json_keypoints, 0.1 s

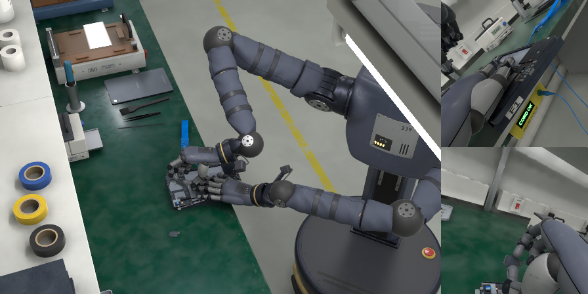R 488 -480 879, 49 -37 -79, 24 -82 52, 6, tips 18 32 107, 18 61 108, 7 45 63, -10 42 56, -22 42 51. L 408 -379 761, 3 -40 -92, -4 91 -40, 30, tips 55 -104 74, 27 -143 97, 4 -153 102, -18 -144 97, -40 -123 85. Camera 1495 156 2207, -63 -32 -71, -44 90 -1
{"right": {"points": [429.3, -436.0, 974.2, 484.6, -469.4, 872.3, 490.8, -490.6, 885.8], "thumb": [17.7, 31.9, 106.6], "index": [18.3, 60.5, 108.0], "middle": [6.5, 45.3, 62.7], "ring": [-10.1, 42.3, 56.2], "little": [-21.8, 41.6, 51.5]}, "left": {"points": [404.7, -331.1, 870.4, 406.9, -356.5, 750.5, 408.8, -402.0, 770.5], "thumb": [55.4, -103.7, 74.1], "index": [26.8, -143.4, 96.9], "middle": [4.3, -153.4, 101.9], "ring": [-17.7, -144.2, 97.0], "little": [-40.1, -123.2, 84.8]}}

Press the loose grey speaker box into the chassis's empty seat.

{"right": {"points": [426.8, -447.1, 974.5, 476.1, -483.4, 870.9, 478.4, -501.1, 880.0], "thumb": [18.2, 35.0, 104.6], "index": [19.1, 55.2, 105.6], "middle": [6.5, 44.5, 62.4], "ring": [-10.6, 41.8, 56.7], "little": [-21.3, 41.2, 51.8]}, "left": {"points": [407.0, -336.1, 859.4, 408.4, -360.4, 740.6, 410.0, -393.1, 752.4], "thumb": [55.1, -104.3, 74.2], "index": [26.9, -139.8, 101.0], "middle": [4.4, -132.1, 120.1], "ring": [-17.7, -142.4, 99.0], "little": [-39.8, -122.3, 85.4]}}
